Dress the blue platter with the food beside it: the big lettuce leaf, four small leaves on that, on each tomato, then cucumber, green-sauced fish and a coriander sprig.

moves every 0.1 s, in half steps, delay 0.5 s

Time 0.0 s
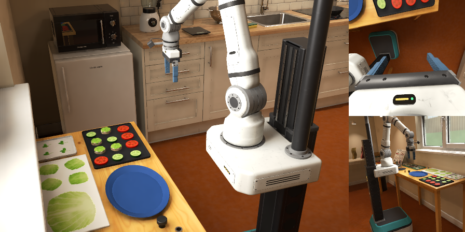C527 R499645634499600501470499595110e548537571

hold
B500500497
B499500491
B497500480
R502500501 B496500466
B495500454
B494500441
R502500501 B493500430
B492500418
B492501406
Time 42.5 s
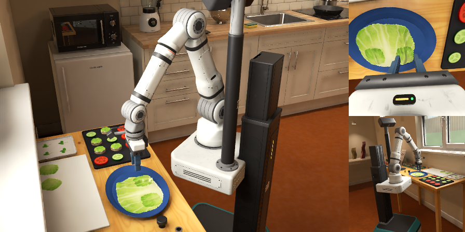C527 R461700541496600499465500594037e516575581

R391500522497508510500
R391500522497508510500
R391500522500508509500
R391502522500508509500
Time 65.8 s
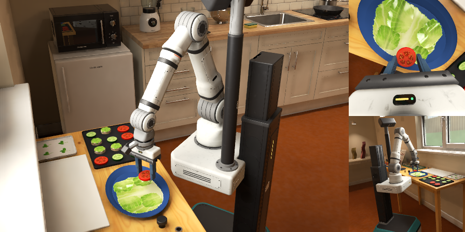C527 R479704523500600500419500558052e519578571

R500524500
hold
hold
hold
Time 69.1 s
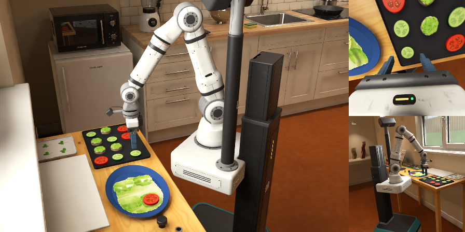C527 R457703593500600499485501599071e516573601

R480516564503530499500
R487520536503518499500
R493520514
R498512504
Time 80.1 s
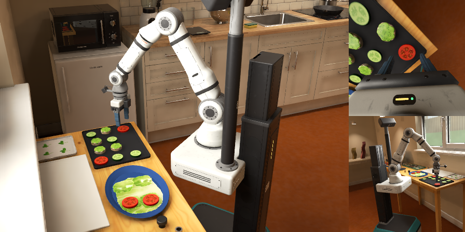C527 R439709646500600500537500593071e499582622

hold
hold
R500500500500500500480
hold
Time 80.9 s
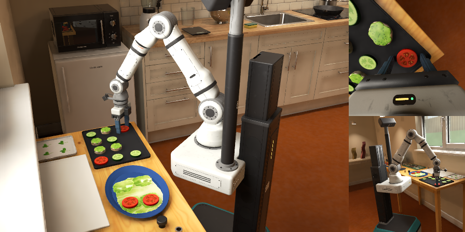C527 R439718646500600500537500593071e493586625

R502496501
R502484501
R500470500
R500464500
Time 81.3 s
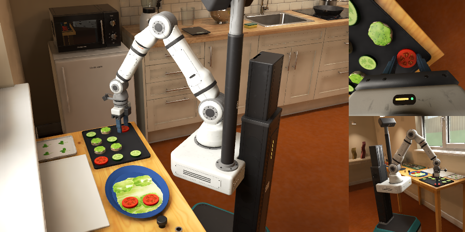C527 R439718646500600500537500593051e493586625

R501468498
R500476500
R500482500
hold
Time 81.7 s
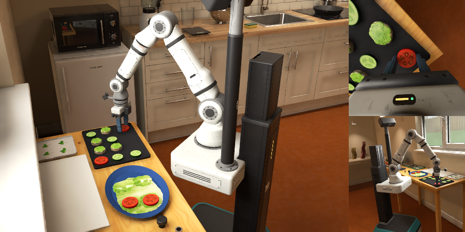C527 R439715646500600500537500593051e495584624

hold
hold
R503490477
R507480450
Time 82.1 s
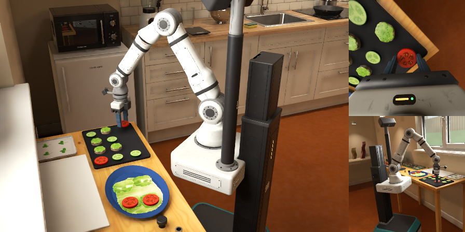C527 R439709646500600500537500593051e498582622

R512474421
R514478404
R515484394
R516492392
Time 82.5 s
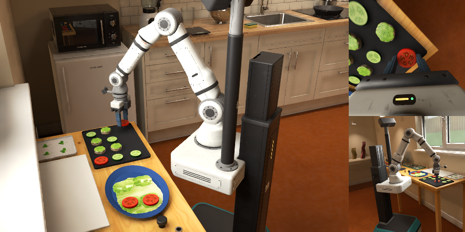C527 R439709644500600500537500593051e499582622

R516496392
R516500392
R514500391500500500500
R517500390
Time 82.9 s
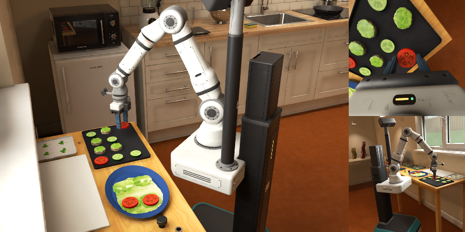C527 R442704626500600500537500593051e505577612

R515500389
R514500391
R514500391
R514500391
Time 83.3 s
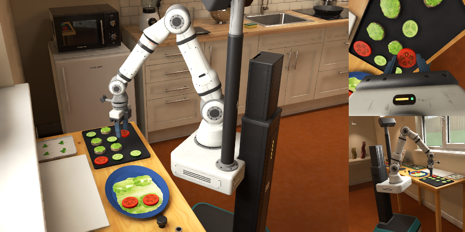C527 R445704603500600500537500593051e508576604

R514500391
R512500390
R515500389
R515500389
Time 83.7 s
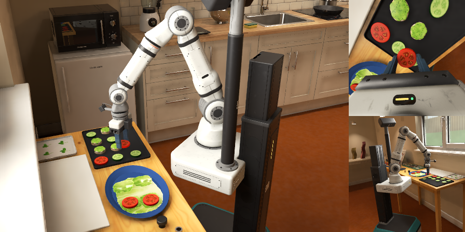C527 R448704580500600501537499593051e509576595

R514502391
R511506392
R511522402
R511540420
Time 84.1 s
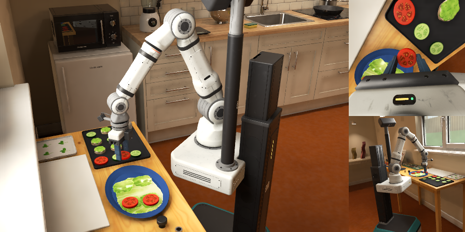C527 R451704558500600500537500593051e509577586

R507552450
R503552477
R499540493499500502500
R498524499
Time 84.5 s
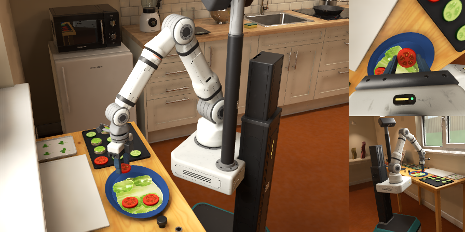C527 R454705536500600500537500593051e507581575

R500510500
hold
hold
hold
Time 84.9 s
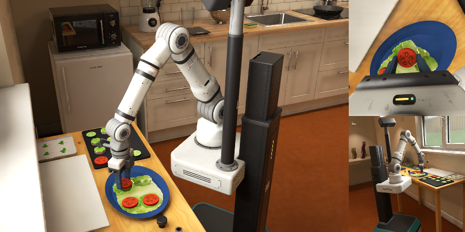C527 R455715529500600500537500593051e502586568

R500500500500500500514
hold
hold
hold
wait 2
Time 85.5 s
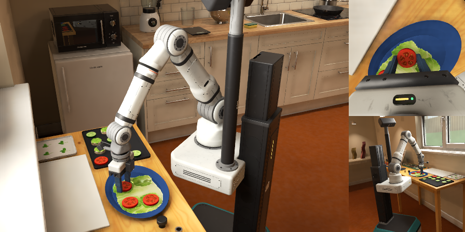C527 R455717529500600500537500593051e501586567

R499478502
R497456505
R487438522
R472438542500500500506
R457456564
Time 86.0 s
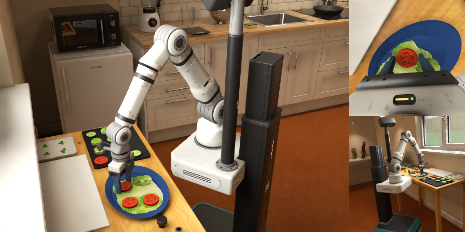C527 R455717529500600500537500593065e501586567

R448478577
R445494584501500498500
R444498586
R444500586
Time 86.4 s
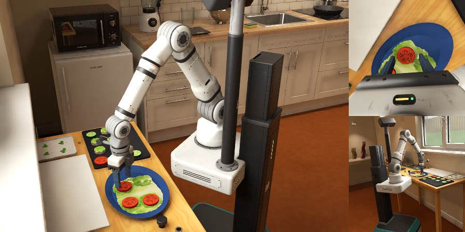C527 R452706534499600500537501593069e506582574

R444500586
R445502584
R450504578
R457512564
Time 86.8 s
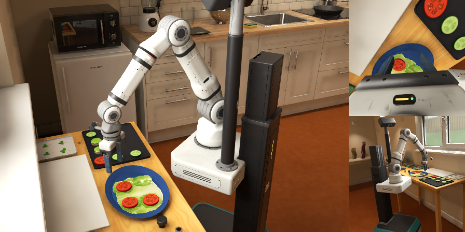C527 R442703548500600500537500593071e502581582

R468516547
R482520527
R493516510
R499510502
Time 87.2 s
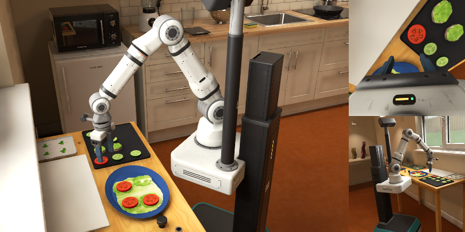C527 R431703566500600500537500593071e496583589

hold
hold
hold
R500516500500496500500
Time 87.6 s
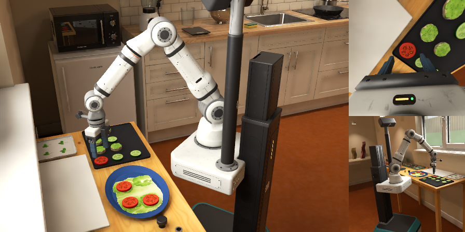C527 R425707574500600500537500593071e492585591

R500534500500490500500
R499544502500490500500
R499540502500492500500
R500530500
R500518500500498500500
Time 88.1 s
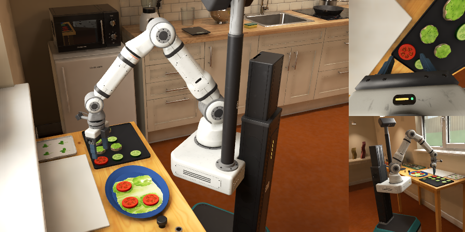C527 R425708574500600500537500593071e491586591

R502510501500498500481
hold
R503510499
R504510502
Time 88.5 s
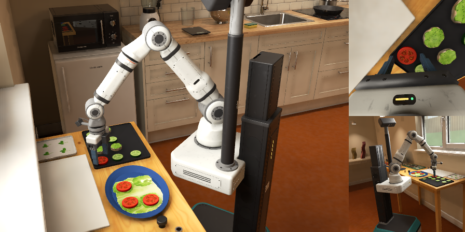C527 R425716575500600500531500595071e487589590

R503510504504502497496
hold
R503508504
R503494504
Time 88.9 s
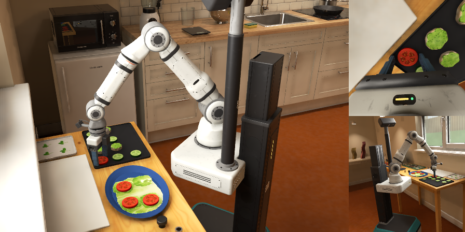C527 R425716574499600499530501595058e487589590

R503480504
R501470503
R502472501
R500484500500500500500
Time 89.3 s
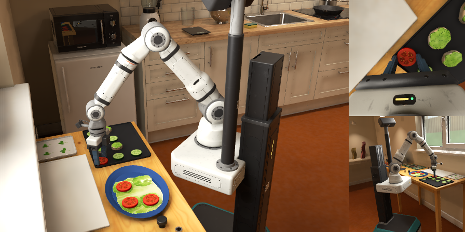C527 R425716574499600499530501595051e487589590

hold
hold
R507478495
R521458486
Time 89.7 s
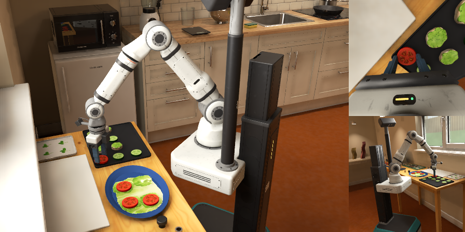C527 R425712575500600500531500595050e489587590

R547458463
R572476444
R587490434
R590496431
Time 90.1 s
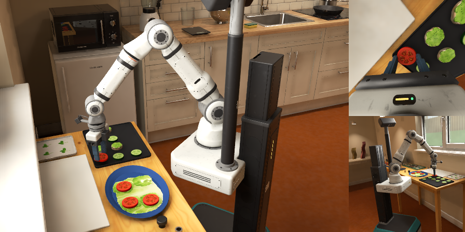C527 R425711575500600500531500595050e491586590

R590500431
R590500431
R589500433
R587504434500500500500
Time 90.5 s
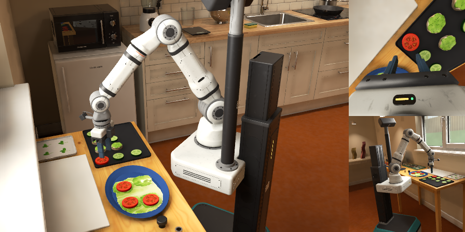C527 R436704566500600500531500595050e502580588

R578522438
R563540449
R540552469
R519552485
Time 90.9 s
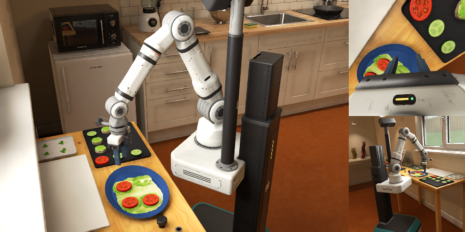C527 R457704550499600500531500595050e512577583

R506540496
R500524500
R500510500
R500504500
